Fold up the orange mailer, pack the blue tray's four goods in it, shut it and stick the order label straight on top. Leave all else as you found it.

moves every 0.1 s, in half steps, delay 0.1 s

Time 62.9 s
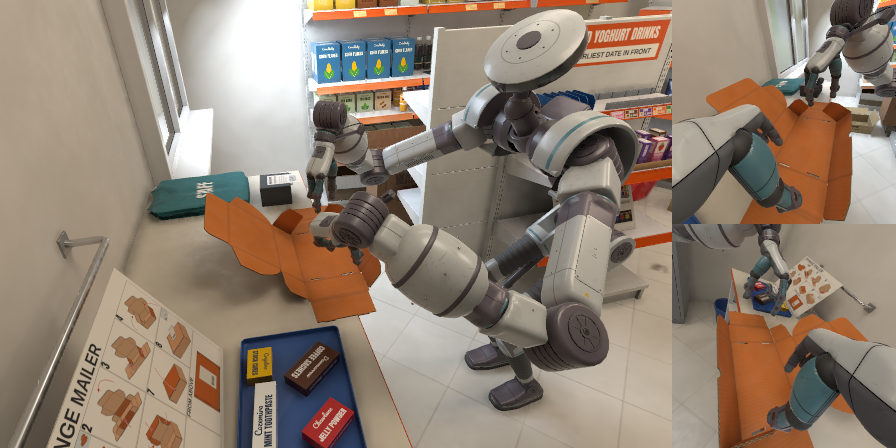C531 R487645519502600499459500409046t522513653i521603655m509555593e530664621 L498646455516590540583510445055t521494653i522390655m509446593e605653388

L499500502
hold
hold
hold
hold
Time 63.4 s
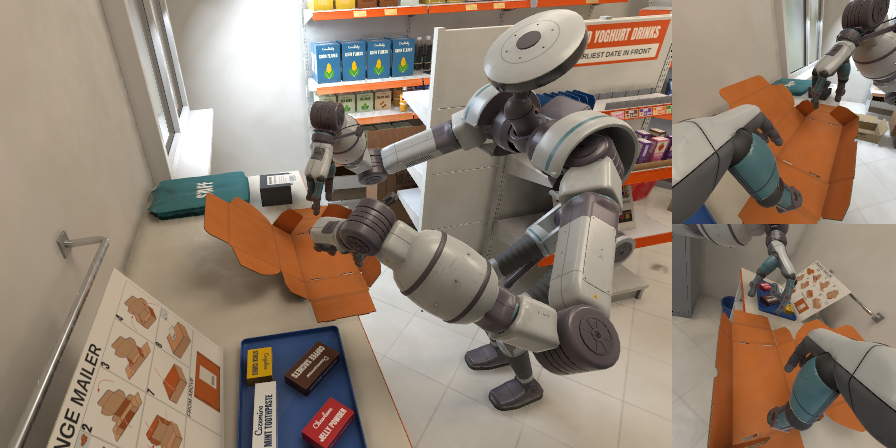C531 R486645517500600500463500407046t522513653i521603655m509555593e529663620 L499646454515589543586510449055t521494653i522390655m509446593e608654387

hold
R501498503
R504498502
R504498502
hold
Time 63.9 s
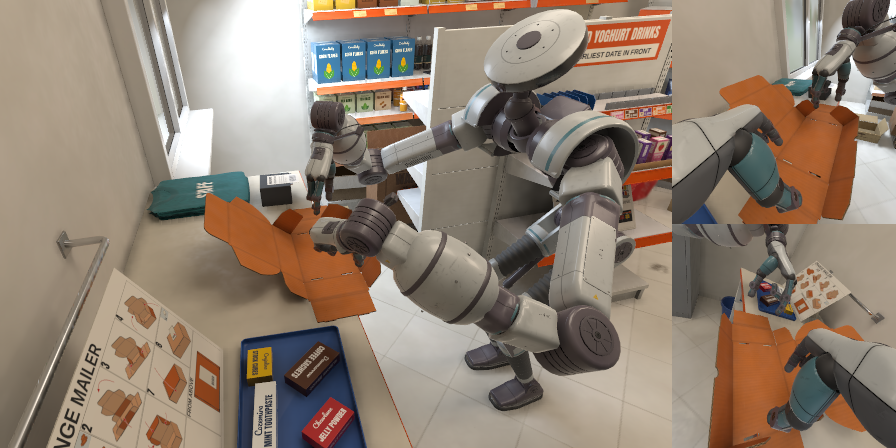C531 R486645518500600500463500407046t522513653i521603655m509555593e529663620 L499646453515589543586510449055t521494653i522390655m509446593e608654387

R502500501
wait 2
Lt500502500i500498500
Lt500507501i500492500
Lt500514500i500486499
Lt500516499i500485498
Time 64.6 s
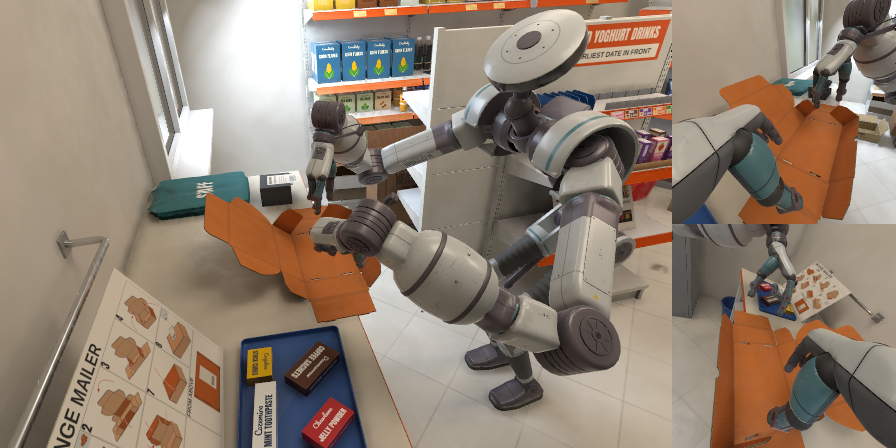C531 R487645518500600500463500407046t522513653i521603655m509555593e529663620 L499646453515589543586510449064t521499654i521384655m509446593e608654387

Lt500512498i500490498
hold
hold
hold
hold
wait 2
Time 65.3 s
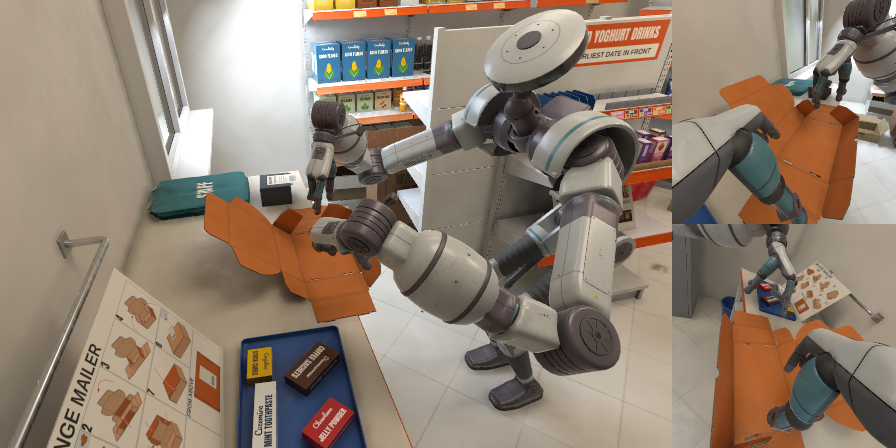C531 R487645518500600500463500407046t522513653i521603655m509555593e529663620 L499646453515589543586510449085t521514652i521372653m509446593e608654387

hold
R494522499 L484520483507486495500t500495501i500501500
R488544496 L470538467517470489500t500491501i500504501
R485560494 L462552456521462486500t500489501i500507501
R485558494500498500500 L462550456521462486500t500490500i500506500
R487556495 L464548457521462486500t500490500i500506499
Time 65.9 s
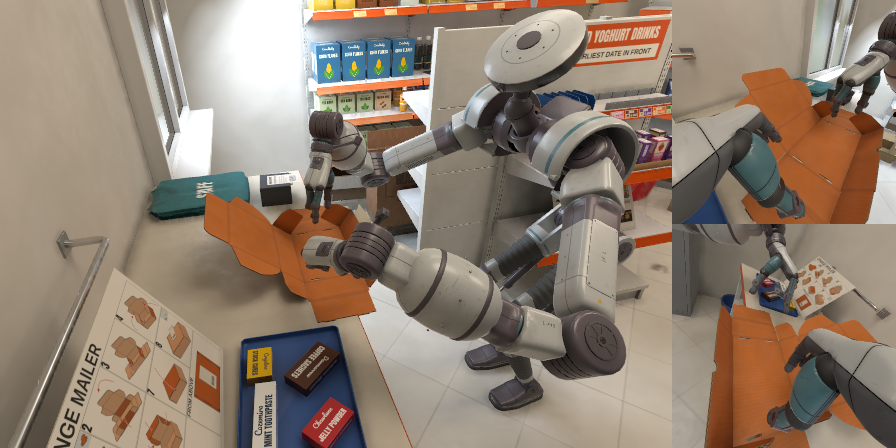C531 R484653517500600500463500407046t522513653i521603655m509555593e531667621 L493653447512583555594508468068t521503653i522383656m509446593e611657386

R486556497 L466548458521462486500t500494500i500503498
R487556495 L465550467517466489500t500494500i500502498e521516499
R487552495 L469550477514474491500t500495500i500504499
R492534498 L471548494506484496500
R496512500 L477548510i500504500
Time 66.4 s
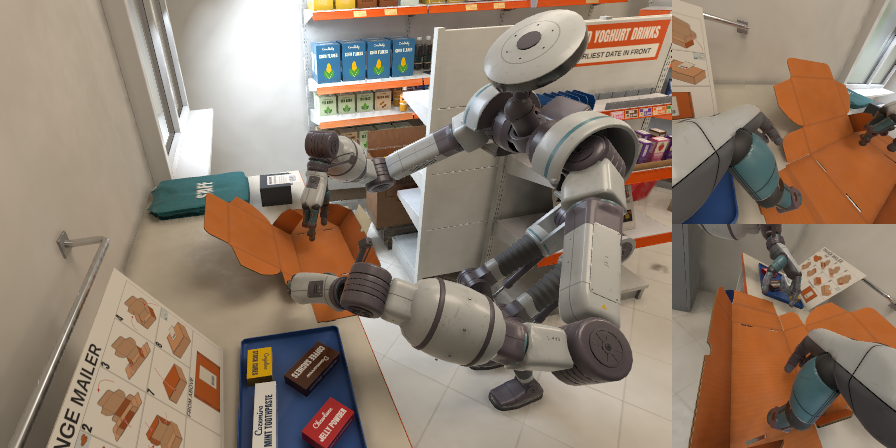C531 R481667516500600500464500407046t522513653i521603655m509555593e536673622 L484665440503572569600500496054t521492653i522390655m509446593e616662387

L482536527t500493500i500505500m500500499
L485524533t500499500i499501500m500500499
L488516537t500501500m500500501
L490512537t500503500m500500501
L493508526i500499500
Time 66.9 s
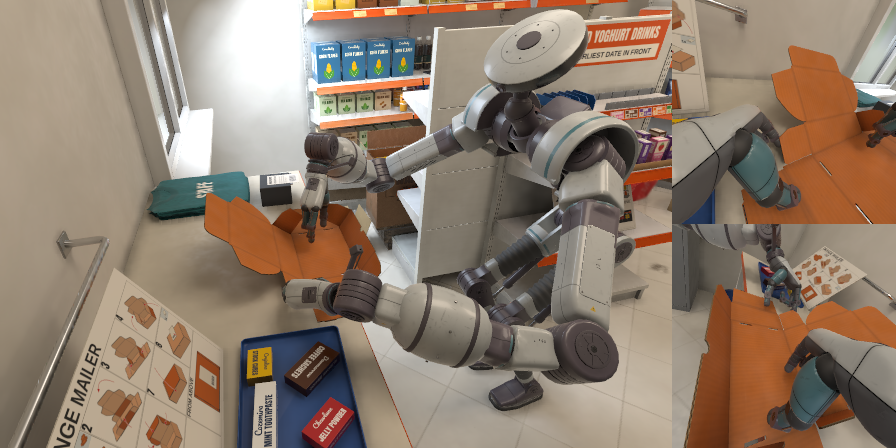C531 R481667516500600500464500407046t522513653i521603655m509555593e536673622 L479673447502572569600500497050t521490653i521393655m509446593e613666391

hold
L500500500500500500500
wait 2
R500506500
R500524500
R500544500
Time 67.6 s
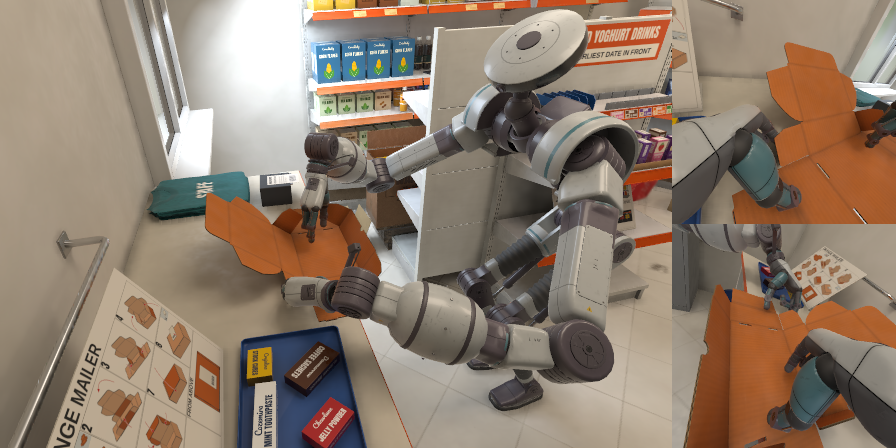C531 R481668516500600500464500407046t522513653i521603655m509555593e536673622 L479673449502572569600500497051t521491653i521392655m509446593e612667392

R500542500
R500526500
R500522500
R500528500
R500532500 L498502499
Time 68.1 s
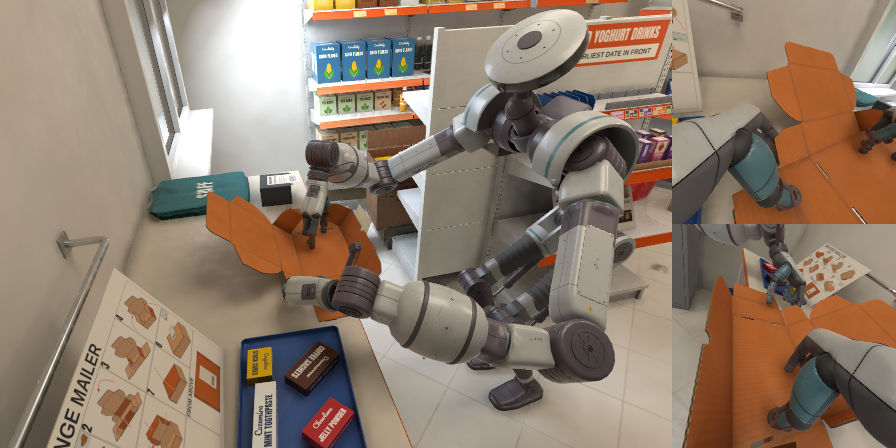C531 R481673516499600500464500407045t521513653i521603654m509555593e539676623 L479673449502572569600500497051t521491653i521392655m509446593e612667392

R500536500
hold
hold
R499538502 L512484504485502499500
R499540502 L529464508471502499500
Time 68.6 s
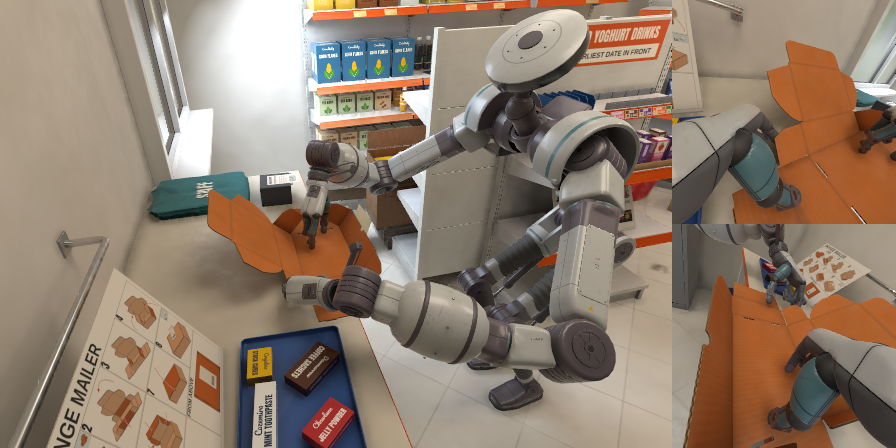C531 R481673516499600500464500407046t521513653i521603654m509555593e539676623 L479673449502572569600500497051t521491653i521392655m509446593e612667392

Ri501501501 L542452515466506501500i501501500
L545462521469508500500
L539466529475512501500
R498542499i502500500 L532470539481514502500
L518474552481522502500
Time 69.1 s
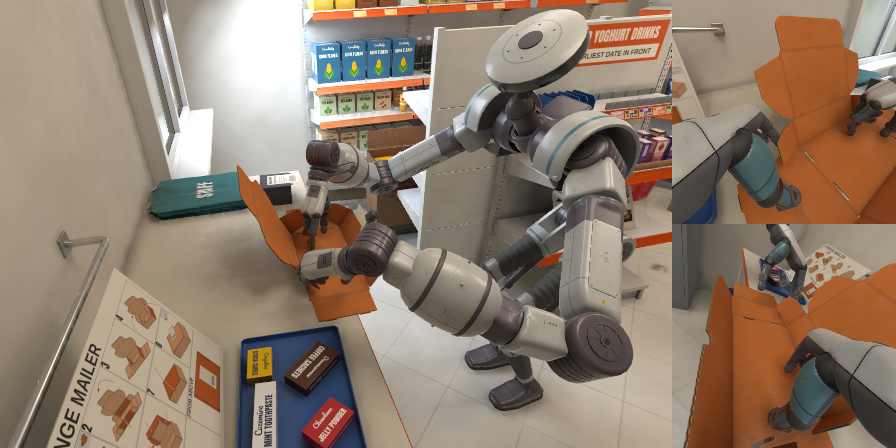C531 R481673516499600499463499407045t521513653i521603655m509555593e539676623 L490664453504587549600500492051t521491653i521392655m509446593e614658386

L504480558477528506500
Ri502501501 L489490557472532515500e452484516
L476498551468532527500
L467510546467526535500
L462522543467518537500
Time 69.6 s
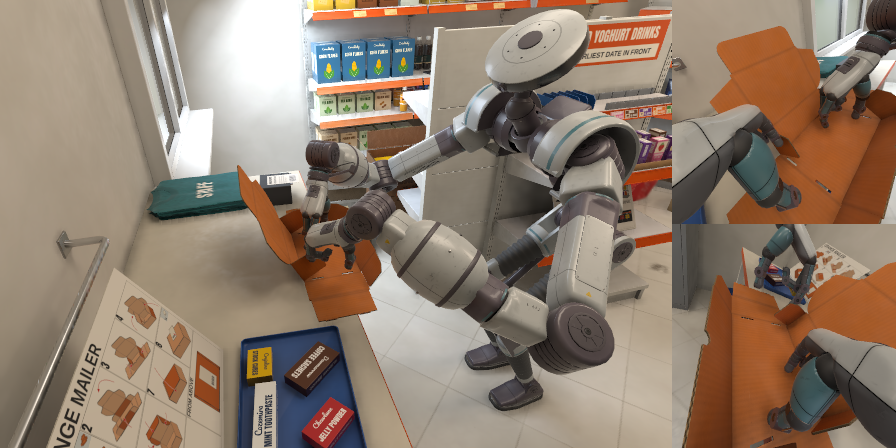C531 R481673516499600500463499407046t521512653i521603654m509555593e539676623 L491659465502596527595507469051t521491653i521393655m509446593e604654388

L458532539467512537500
L457536532469508538500
R500542500 L461534523476506530500
L469528513483504520500
L473522504486502513500i500499500
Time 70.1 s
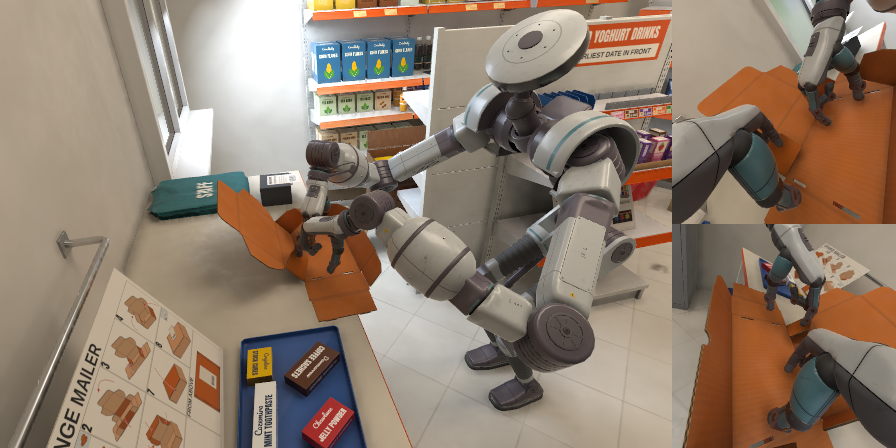C531 R481673516499600499463499407046t521513653i521603655m509555593e539676623 L481665473473596501585524454051t521491653i522394655m509446593e600659393

L479520502490500511500
Ri501501501 L486514502495500506500
Rt501500501 L496506498500500500500
L517486489514498485500
L535468480530494468500i499499499
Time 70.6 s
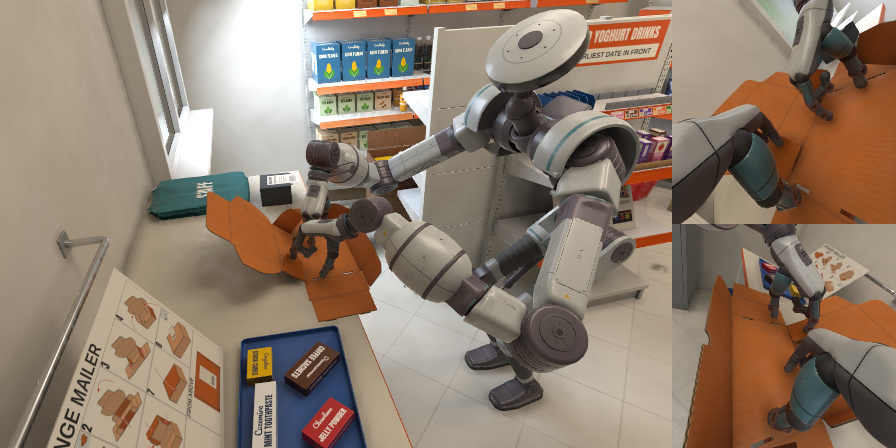C531 R481673516499600499463499407045t521513653i521603655m509555593e539676623 L478668474466594495583528452051t521491653i522393655m509446593e600661394

Rt501500500i501501500 L541462467537494458500
Rt501503500i501499500 L539470459536492456500i500499500
Rt501507500i501495500m500500497 L534480455536486456500e516474477
Rt501509500i501492500m500499496 L528488454537478458500i500501500
Rt501507500i501494500m500500496 L519492449535472466500i500501500
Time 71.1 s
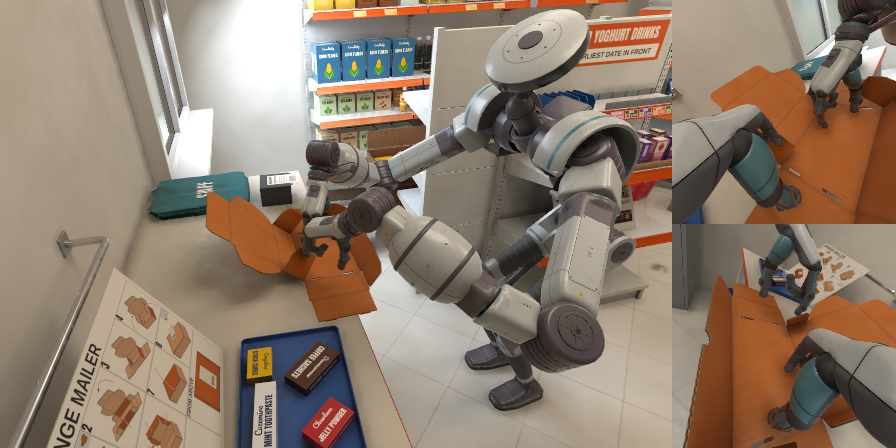C531 R481673516499600500463499407045t521513653i521603655m509555592e539676623 L489660468496598521592512464052t521491653i521392654m509446593e603655389

Rt501505500i501495500m500500496 L509488451531472475500
Rt501504500i501497500m500500496 L499460459522478484500
Rt501503500m500500497 L494430472513484493500
Ri501498500m500500499 L514434487504490497500
Rt501503500i501499500m500500501 L540464500497492496500
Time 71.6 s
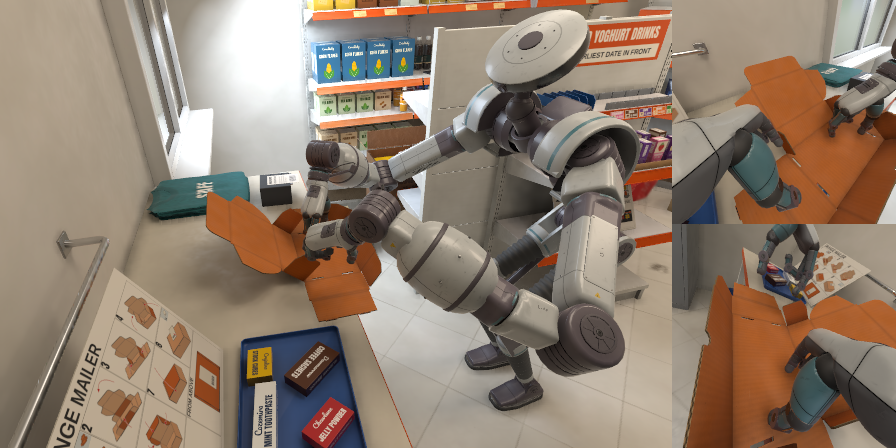C531 R481673516499600500463499407046t521512653i521603654m509554585e539677623 L493650458507590543599500485051t521491653i521393654m509446593e608652385

Rt501502500m500500503 L571500511493492496500
Rm500500503 L591520520490492497500e571484467
Rm500500503 L602532525487494498500e578482466
L603532526486494497500e574478470
Rt501501501i501499501m500500502 L602534525487494495500
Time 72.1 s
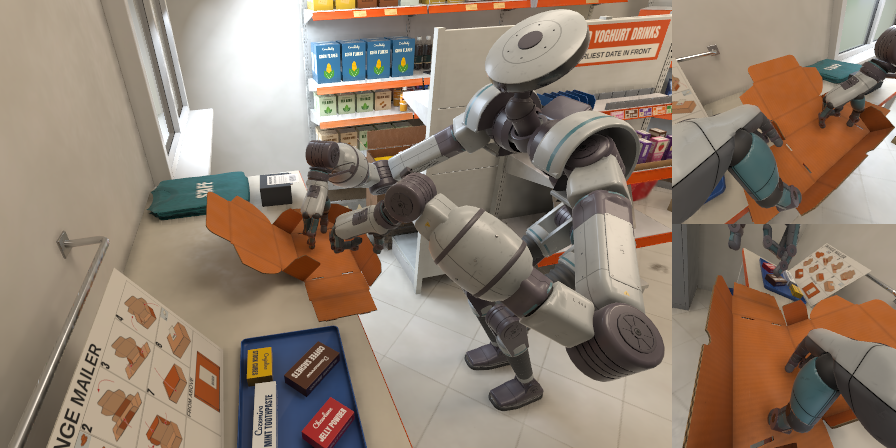C531 R481673516499600500464499407046t521512652i521603654m509554589e539676623 L512648461505592538600498493051t521491653i521393654m509446593e621647378

L602532525487494495500
R499542502 L602534525487494495500
L595532524488494496500
L560522515493496496500
Rm500500501 L520510506
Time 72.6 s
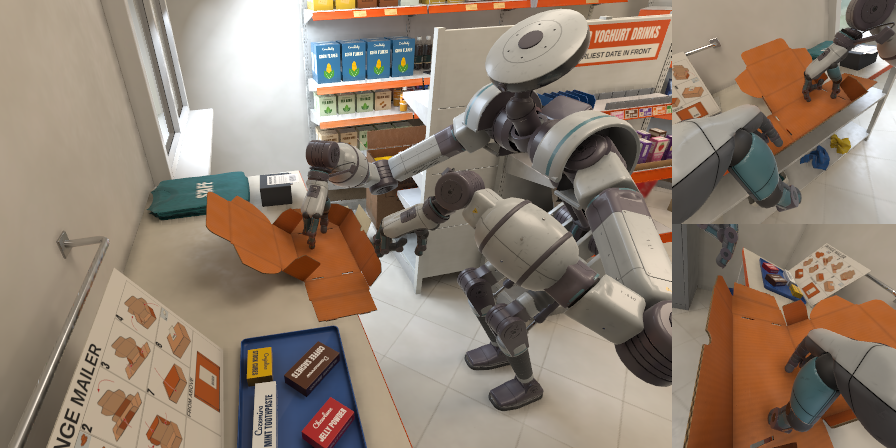C531 R481673516499600500464499407045t521513653i521603654m509554590e539676623 L539656467504596527600496499051t521491653i521393654m509446593e638641373

R498544499
hold
hold
hold
hold
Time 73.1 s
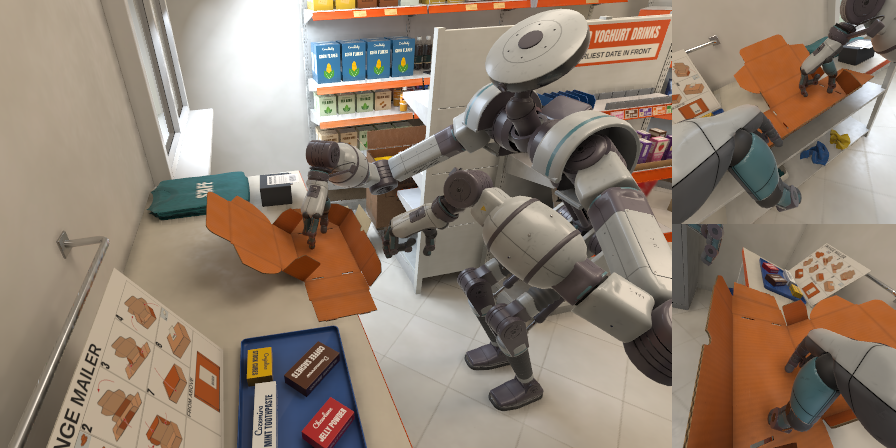C531 R481673516499600500463499407046t521513653i521603654m509554591e539676623 L543656468505597526600495500051t521491653i521393654m509446593e640640372

hold
L490506497
L487508498
hold
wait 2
L494530499
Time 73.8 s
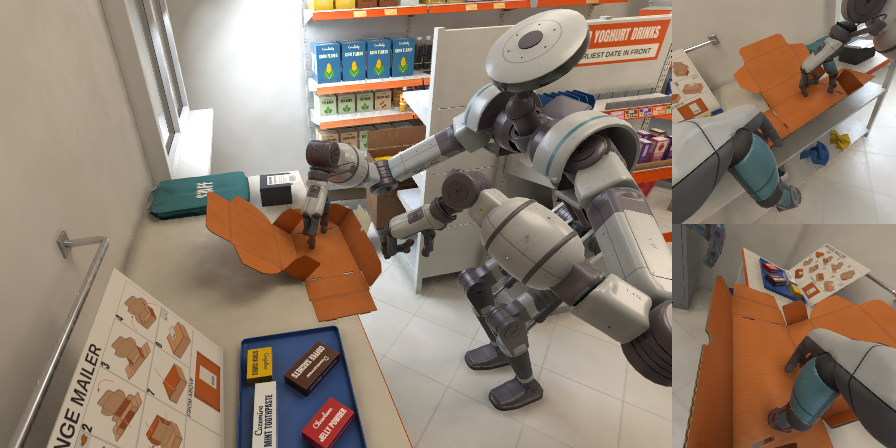C531 R481673516499600500463499407046t521513653i521603654m509554591e539676623 L542657468505597526600495500051t521491653i521393654m509446593e639641373

L492556498
L490568497
L485554494500498500500
L470520489501492503500e497506501
L451498482503488504500i499493500
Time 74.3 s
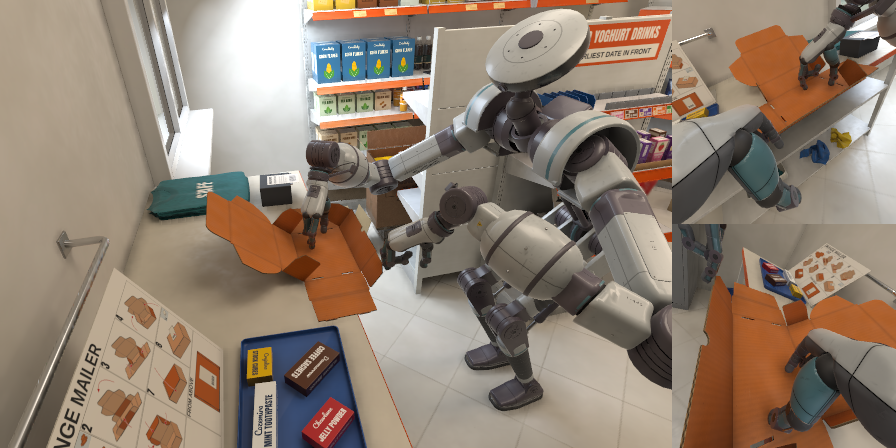C531 R481673516499600500463499407045t521513653i520603654m509554591e539676623 L541666467504597526600496500048t521491653i522399655m509446593e643644373

L436486480505486503500i499490500
L430490482511488501500i498489500
L430488496517492502500
L434486506517496502500
L439490523506498501500i500498499
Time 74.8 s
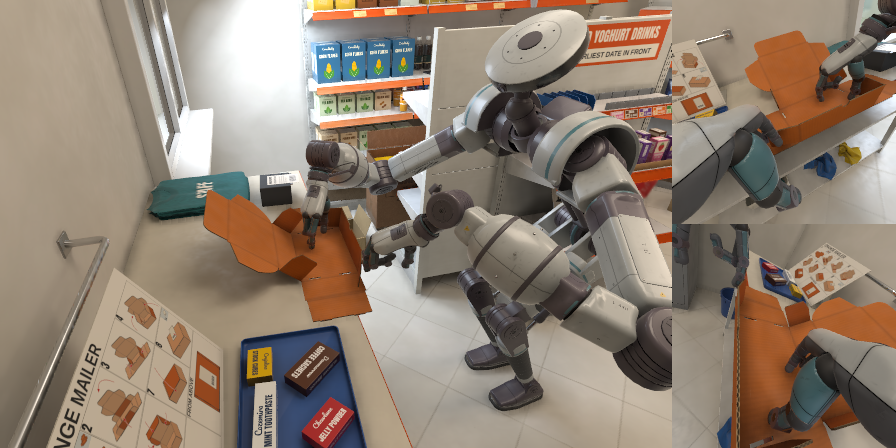C531 R481673516499600500463500407045t521513653i520603654m509554591e539676623 L527663464498594533600499509052t521491653i521391655m509446593e637647375

L445492537496500500500i501499499
L457492552484500496500
L471490561476500494500i501500500
L487490570474500489500
L500494570477502484500i501500500e387488550
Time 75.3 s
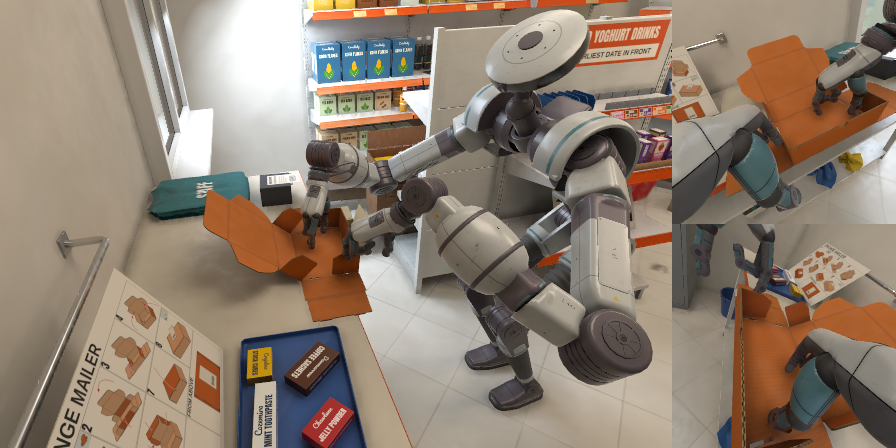C531 R481673516499600500463500407045t521513653i520603654m509554591e539676623 L516660474499596528599498510052t521491653i521391654m509446593e615654383

L511500566479502480500i501501500
L518506561481504479500
L522512549487502482500i501501501
L521514533494502486500i500502501e465484516
L517514520501502489500i500502501e487476498
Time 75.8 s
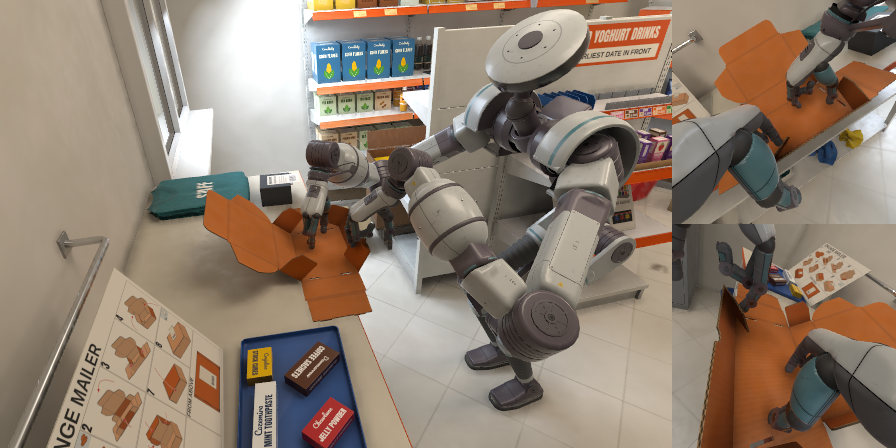C531 R481673516499600500463500407045t521513653i520603654m509554591e539676623 L521660489514598511598485510052t521491653i522391654m509446593e592652395

L513512514503502490500e496474491
L505510507
L496504498501500498500i501502500
L475496474502498510500
L455488448503498520500
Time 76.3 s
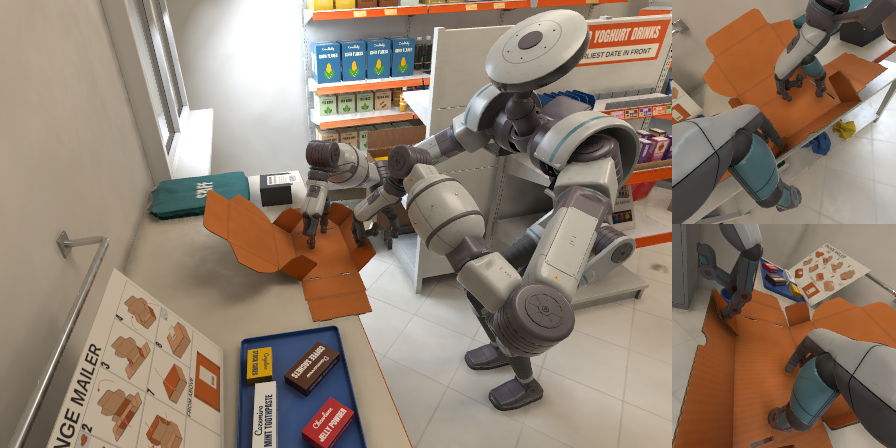C531 R481673516499600500463500407045t521513653i520603654m509554591e539676623 L525661492519597512597480509051t521491653i521392655m509446593e590648394

L453492424514498525500
L466502413525498526500
L488506409532498521500i499500499
L507496416533498515500
L518462439525498508500i499499500
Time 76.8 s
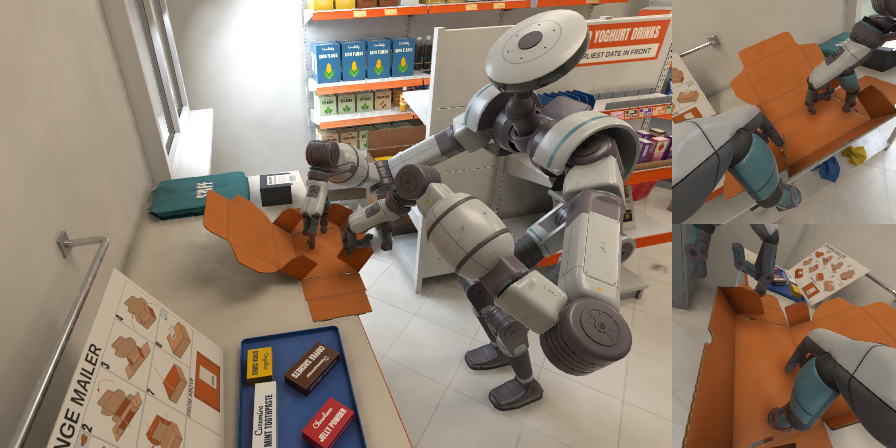C531 R481673516499600500463499407045t521513653i520603654m509554591e539676623 L517659476501597526599497510051t521491653i522394655m509446593e613648382

L517432466516500504500
L508444488508500502500
L499480497
hold
L495506497501500498500
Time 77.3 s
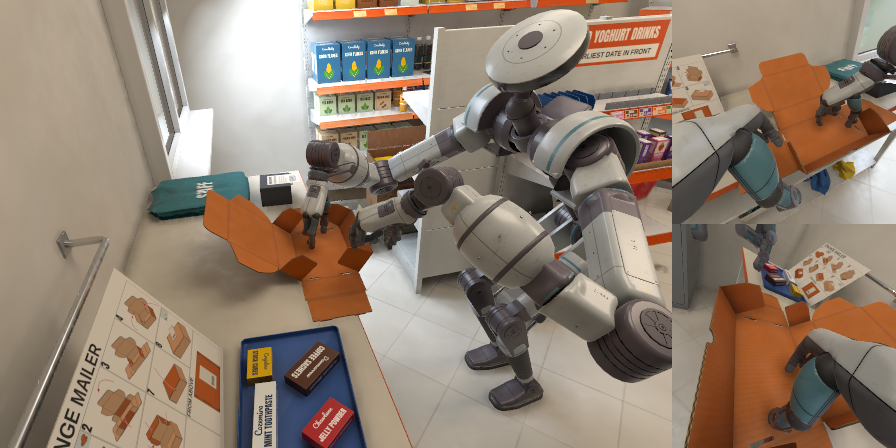C531 R481673516499600500463500407045t521513653i520603654m509554591e539676623 L521648468496592538599500510051t521491653i521393655m509446593e626643376

hold
hold
L493506487496514516500t500498500i500501500
L492506476494528533500t500494500i500505500
L494506468494536542500t500491500i500508500
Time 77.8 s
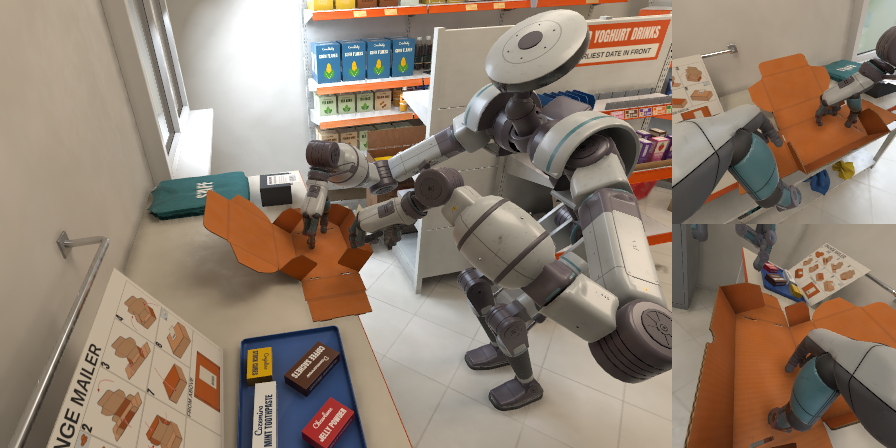C531 R481673516499600500463499407045t521513653i521603654m509554591e539676623 L520648467494592538600504507051t521491653i521393655m509446593e628643375

L492506467496536543500t500489500i500510500
L491508469496536543500t500490500i501510500
L491508469496536543500t500498500i501504500m500500499
L491508469495534540500t501487498i502514498m500500497
L491508469496532538500t500501500i500503500m500500499
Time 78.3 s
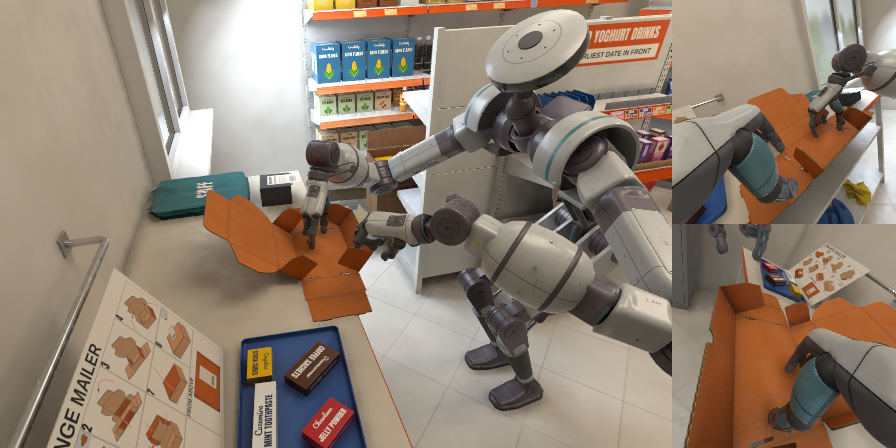C531 R481673516499600500463500407045t521513653i520603654m509554591e539676623 L519649460472588538589539475032t521478653i522406655m509446593e650638371

L491508473497530537500t500499500m500500501e535506502
L490508472496526534500t500503501e523544512
L489512474495526531500e510584523
L491520469496522525500e506600532
L492530462500516518500e507592535
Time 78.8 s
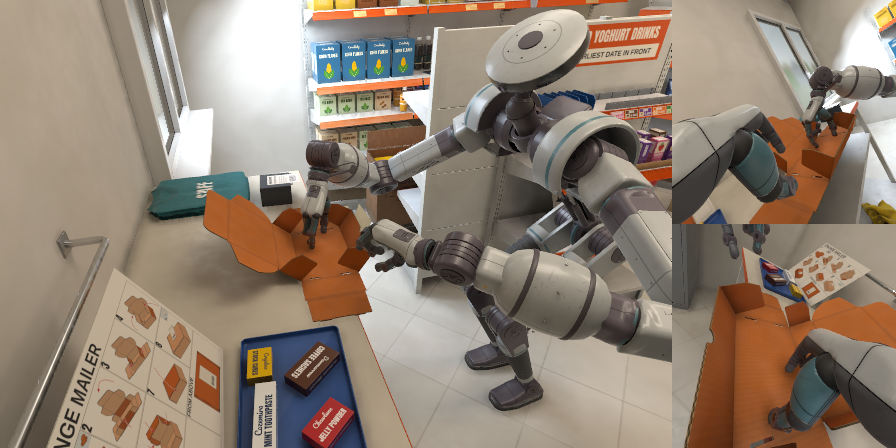C531 R481673516499600500463500407045t521513653i520603654m509554591e539676623 L517649453456578544563562453028t521476653i522409655m509446593e658643372

L494540459500510509500
L494546459
L494548459
L494550459
L495548457
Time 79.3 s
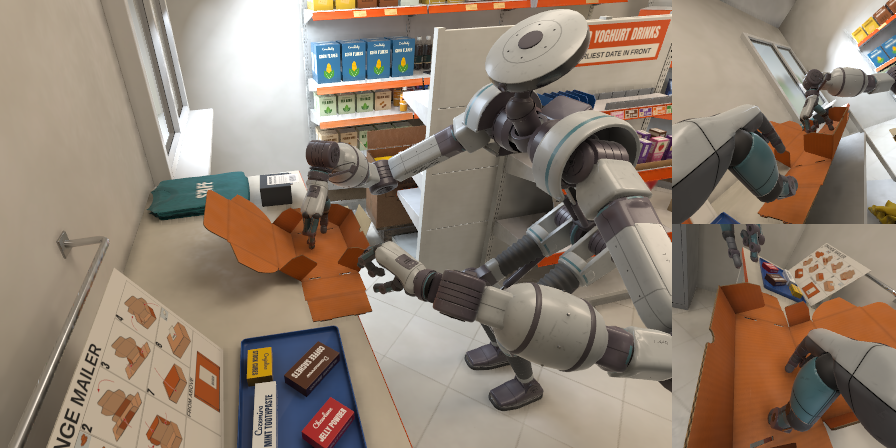C531 R481673516499600500463499407045t521513653i520603654m509554591e539676623 L517657443452574547553567448028t522476653i522409655m509446593e661660379

L493546461
L495532475e507508504
hold
hold
hold
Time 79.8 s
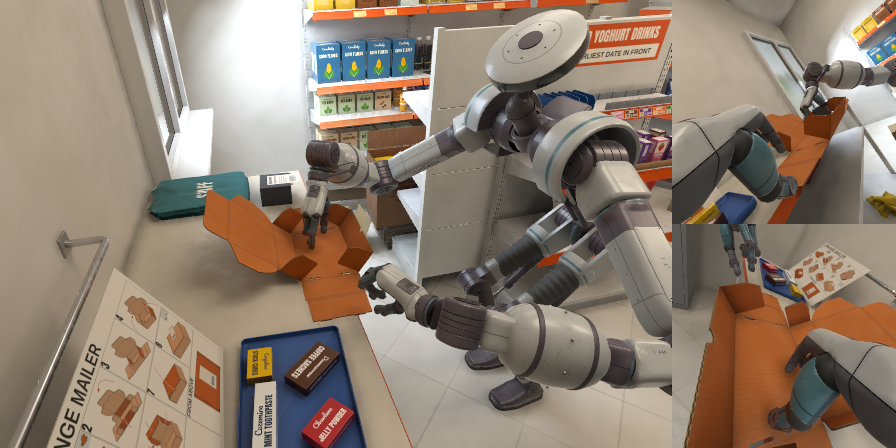C531 R481673516499600500463499407045t521513653i520603654m509554591e539676623 L517665436452574547553567448028t522476653i522409655m509446593e663664381

hold
L488524496
L480544494500502500500
L477556493500504500500
L478552495500504500500
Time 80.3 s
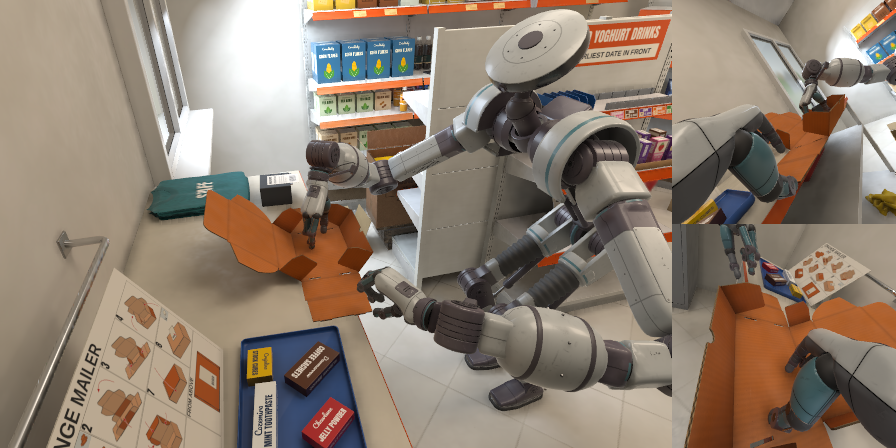C531 R481673516499600500463500407045t521513653i520603654m509554591e539676623 L516669435453574547553567448028t522476653i522409655m509446593e662667382

L482538509498502499500
L487522525e491506504
L487506538e489498499
L486494545498500499500e486490493
L484464535493500492500
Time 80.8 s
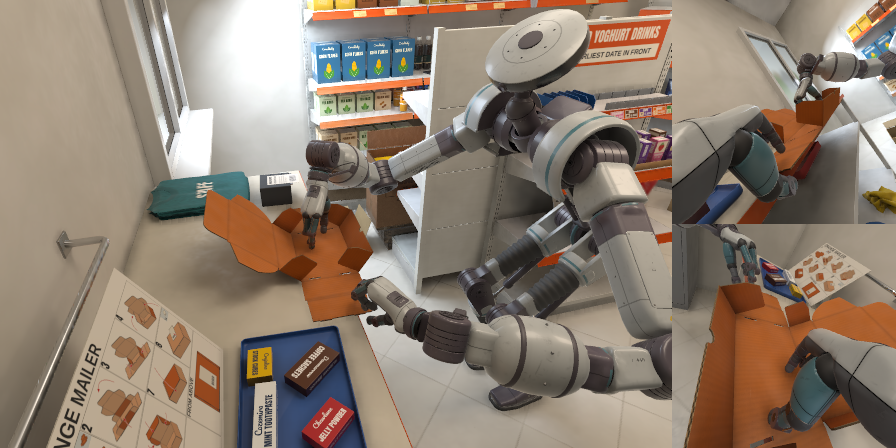C531 R481673516499600500463499407045t521513653i520603654m509554591e539676623 L513676439453575548552567446028t522476653i522409655m509446593e658671385

L485436521484500483500
L482420518476500476500e439420462
L476428524473500473500e418454485
L471432535473500473500e395490507
L467434542473500473500t499498500e375506524
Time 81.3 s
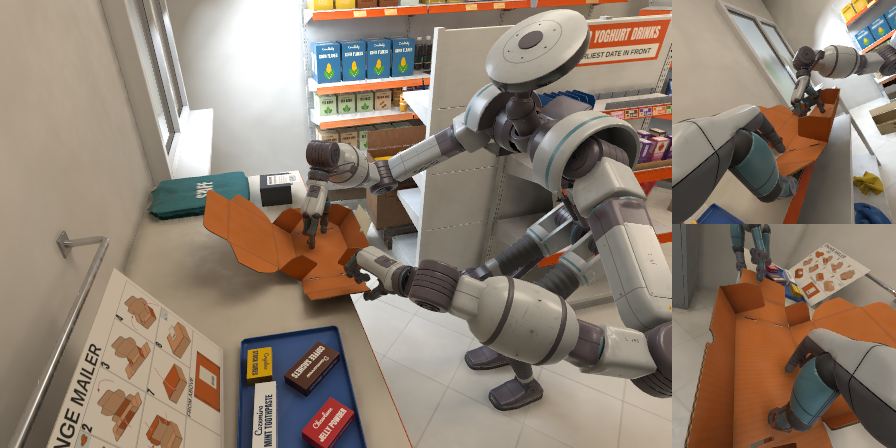C531 R481673516499600500463500407045t521513653i520603654m509554591e539676623 L510662446465587536560550438029t522476653i522409655m509446593e645658378

L465436551476502476500e368502529
L465440559481504481500
L471452566485510486500
L476460573488516489500
L479472579492522494500t500498499
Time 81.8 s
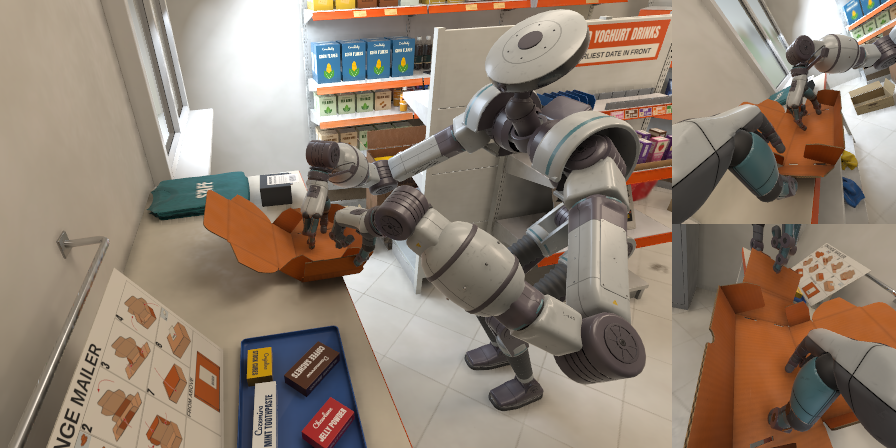C531 R481673516499600500463500407045t521513653i520603654m509554591e539676623 L504646459483597519565525428028t521476654i522409655m509446593e615656384

L481480580497524496500
L481492576499524497500
L483498572501524498500t501498500
L486506567500530500500
L489512562500536500500
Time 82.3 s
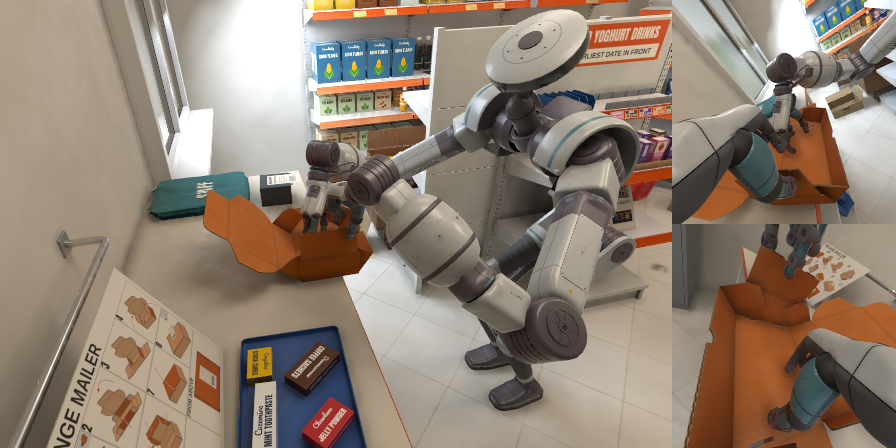C531 R481673516499600500463500407045t521513653i520603654m509554591e539676623 L501641479490598517550520416027t521475653i522409655m509446593e594654394

L491522556500538500500
L491532552501538498500
L491544545501528498500
L490554537t501500500
L489562526
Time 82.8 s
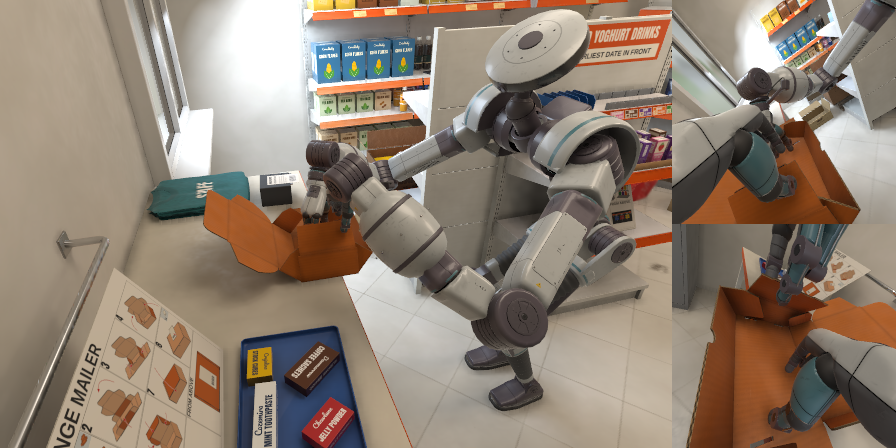C531 R481673516499600500463499407045t521513653i520603654m509554591e539676623 L500645493495598520521520404026t521474653i522409655m509446593e583657405

L490564515
L493550505t501502501
L494530499
Lt501504501
Lt501505501
